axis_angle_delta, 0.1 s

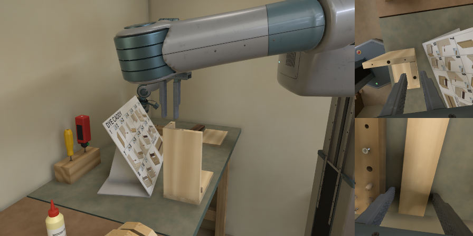R 731 -538 16, 25 -8 -97, 31 95 0, 82. L 480 -8 291, 0 0 -100, 96 -27 0, 30. Base. Camera 395 825 538, 7 -95 -30, -100 -7 0

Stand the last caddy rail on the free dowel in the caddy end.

right position: 0.0 0.1 0.0; gripper: 4.2
base: 0.0 0.0 0.0
